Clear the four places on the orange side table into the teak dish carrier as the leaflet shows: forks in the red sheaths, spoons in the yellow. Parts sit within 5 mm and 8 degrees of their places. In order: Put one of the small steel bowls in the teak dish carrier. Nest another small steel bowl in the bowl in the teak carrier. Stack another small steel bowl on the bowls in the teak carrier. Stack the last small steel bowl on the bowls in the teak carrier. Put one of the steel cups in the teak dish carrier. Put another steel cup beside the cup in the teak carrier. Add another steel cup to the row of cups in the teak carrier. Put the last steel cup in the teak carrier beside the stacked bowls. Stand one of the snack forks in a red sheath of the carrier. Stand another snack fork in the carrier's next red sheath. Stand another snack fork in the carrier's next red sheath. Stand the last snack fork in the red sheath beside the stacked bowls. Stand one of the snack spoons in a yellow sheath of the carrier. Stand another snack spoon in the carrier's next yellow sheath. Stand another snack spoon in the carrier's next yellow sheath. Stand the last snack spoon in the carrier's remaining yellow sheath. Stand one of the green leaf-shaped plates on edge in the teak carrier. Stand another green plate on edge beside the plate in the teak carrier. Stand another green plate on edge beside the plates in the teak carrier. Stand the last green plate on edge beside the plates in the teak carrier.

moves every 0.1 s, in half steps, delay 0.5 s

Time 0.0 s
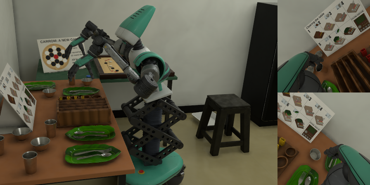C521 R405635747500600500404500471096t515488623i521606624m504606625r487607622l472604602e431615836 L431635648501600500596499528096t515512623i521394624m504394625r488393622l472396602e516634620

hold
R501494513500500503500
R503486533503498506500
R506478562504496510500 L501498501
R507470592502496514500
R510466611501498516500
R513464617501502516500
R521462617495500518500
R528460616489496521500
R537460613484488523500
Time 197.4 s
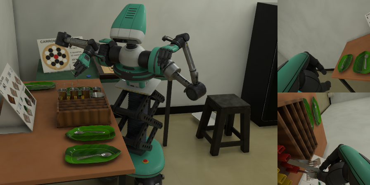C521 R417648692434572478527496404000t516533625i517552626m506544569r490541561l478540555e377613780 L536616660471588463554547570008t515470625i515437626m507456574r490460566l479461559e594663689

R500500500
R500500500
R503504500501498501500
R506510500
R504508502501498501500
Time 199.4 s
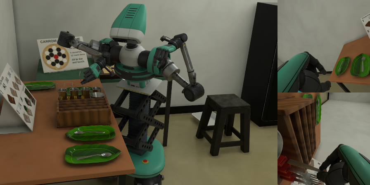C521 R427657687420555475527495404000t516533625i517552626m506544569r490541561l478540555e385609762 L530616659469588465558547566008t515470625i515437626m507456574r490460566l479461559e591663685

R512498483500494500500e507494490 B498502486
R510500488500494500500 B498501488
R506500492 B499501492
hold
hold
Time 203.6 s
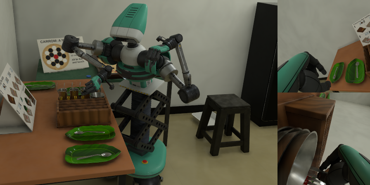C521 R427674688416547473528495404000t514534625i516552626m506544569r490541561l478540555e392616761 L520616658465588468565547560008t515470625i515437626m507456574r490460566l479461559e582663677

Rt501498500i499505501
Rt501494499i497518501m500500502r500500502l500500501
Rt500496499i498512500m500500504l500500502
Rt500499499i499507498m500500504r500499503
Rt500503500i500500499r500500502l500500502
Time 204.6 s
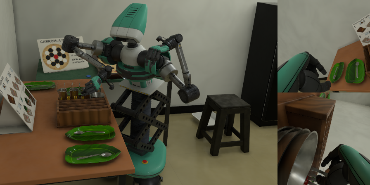C521 R426675688416547473528495404012t514527624i515564625m506544573r490540564l478540557e392616761 L520616658465588468565547560008t515470625i515437626m507456574r490460566l479461559e582663677

R534460513
R532454511e512474492
R522460506
R511474503
R504486502
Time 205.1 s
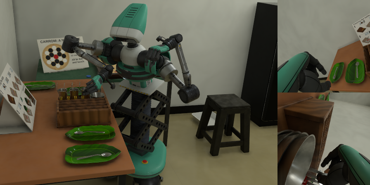C521 R429673688416547473528495404009t515530624i515563626m506544574r490540566l478540559e393616760 L520616658465588468565547560008t515470625i515437626m507456574r490460566l479461559e582663677

hold
hold
hold
R498484507506498492500t500498500i500502500
R492466518512498481500
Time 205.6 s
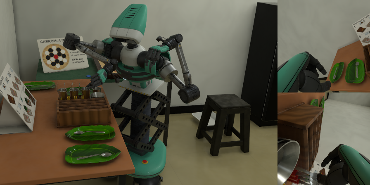C521 R435664690416547473528495404009t515530625i515563626m506544574r490540566l479539559e395611758 L520616658465588468565547560008t515470625i515437626m507456574r490460566l479461559e583663677

R480460540518498470500
R467468561524496461500e450502623
R448482576527498453500e449522654
R433496584526502449500e460546671
R423508588523506448500e482558675
R416518586519508450500e507564669
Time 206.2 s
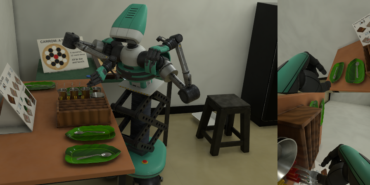C521 R434660692419553475528497404011t514529625i515564626m506544574r490540566l479539559e393610763 L520616658465588468565547560008t515470625i515437626m507456574r490460566l479461559e583663677

R409526582513510450500
R404532576510514452500
R404536573507516455500
R403536569504516461500
R401536567501516466500
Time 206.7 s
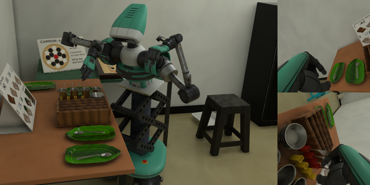C521 R421658713449586491528507404012t514528625i515565626m506544574r490540566l479539559e382618804 L520616658465588468565547560008t515470625i515437626m507456574r490460566l479461559e582663677

R401538564500516470500e536522551
R406536563499512476500e527518535
R414532558499510484500e519514523
R435520544499506490500e511506515
R458512531e504502507
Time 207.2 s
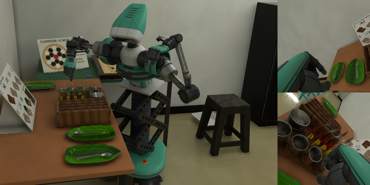C521 R397667733490599502519504402012t514528625i515565626m506544574r490540566l479539559e393632838 L520616658465588468565547560008t515470625i515437626m507456574r490460566l479461559e582663677

R480506516501502499500e501500504
R494502505e501502501
hold
hold
hold
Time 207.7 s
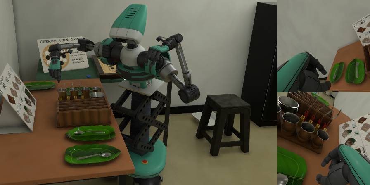C521 R374676748510599501509500400012t514528625i515565626m506544574r490540566l479539559e400636847 L520616658465588468565547560008t515470625i515437626m507456574r490460566l479461559e583663677

hold
B500498505
B501493519
B502487535
B502484544
B502485541
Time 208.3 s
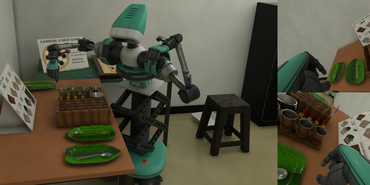C521 R371677750511599501508501400012t514528625i515565626m506544574r490540566l479539559e400637848 L520616658465588468565547560008t515470625i515437626m507456574r490460566l479461559e583663677

B501490528
hold
hold
hold
hold
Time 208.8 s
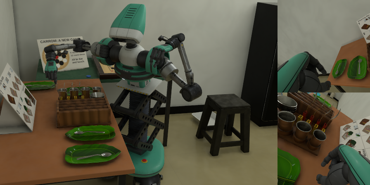C521 R371677740511599502517501401012t514528625i515565626m506544574r490540566l479539559e390637840 L527616662468588465559547566008t515470625i515437626m507456574r490460566l479461559e588663686

hold
R484494509
R467492523
R440506542
R417522558501500499500
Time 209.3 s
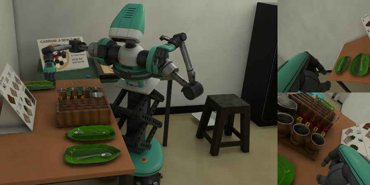C521 R371676734510599503522501402012t514528625i515565626m506544574r490540566l479539559e385637835 L531616664470588464556547568008t515470625i515437626m507456574r490460566l479461559e590663691

R407530570
R405530574
R408528577e496504498
R411524580e492504491
R411520583e489500485
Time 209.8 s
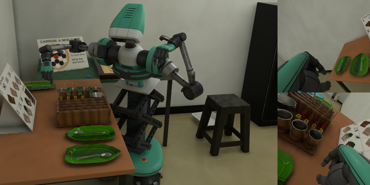C521 R361677741511599503522501402012t514528625i515565626m506544574r490540566l479539559e387637836 L531616664470588464556547568008t515470625i515437626m507456574r490460566l479461559e590663691

R413520583499500501500e487496477
R416524580
R425528575500500503500
R446532553
R468530530
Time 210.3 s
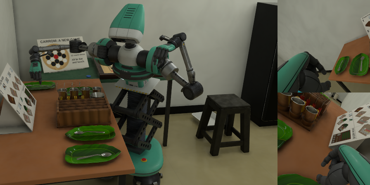C521 R338684760512599504522501402012t514528625i515565626m506544574r490540566l479539559e386637836 L531616664470588464556547568008t515470625i515437626m507456574r490460566l479461559e590663691

R485518514
hold
hold
hold
hold
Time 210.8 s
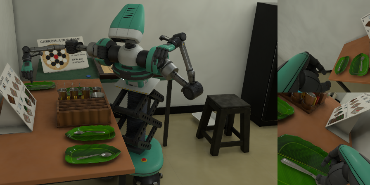C521 R317691780511599502522500402012t514528625i515565626m506544574r490540566l479539559e381636828 L531616664470588464556547568008t515470625i515437626m507456574r490460566l479461559e590663691

hold
R500500497
hold
hold
hold
R503500500
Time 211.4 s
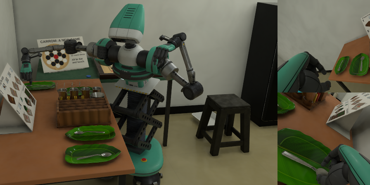C521 R315694782511599503522501402012t514528625i515565626m506544574r490540566l479539559e380636826 L531616664470588464556547568008t515470625i515437626m507456574r490460566l479461559e590663691

R506502500
R507504502499500501500
R506506503499498501500
R506506503
R507506502
R507506502
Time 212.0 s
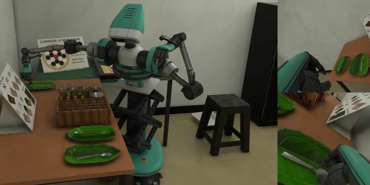C521 R315694781511599503522501402012t514528625i515565626m506544574r490540566l479539559e380636826 L531616664470588464556547568008t515470625i515437626m507456574r490460566l479461559e590663691

R503508500
R500510500
R500510500
R500510500
R500510500
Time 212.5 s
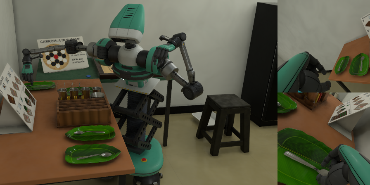C521 R317696782510599503523500403012t514528625i515565626m506544574r490540566l479539559e381636828 L531616664470588464556547568008t515470625i515437626m507456574r490460566l479461559e590663691

R500512500
R500512500
R500500500
hold
Rt501500500i500501499
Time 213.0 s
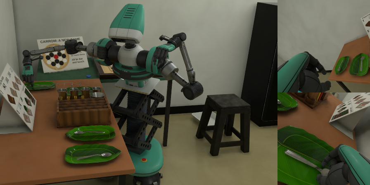C521 R317699782510599503523500403012t514528625i515565626m506544574r490540566l479539559e381636828 L531616664470588464556547568008t515470625i515437626m507456574r490460566l479461559e590663691

hold
hold
hold
Rt501503500i500499501
Rt500505500i500497501
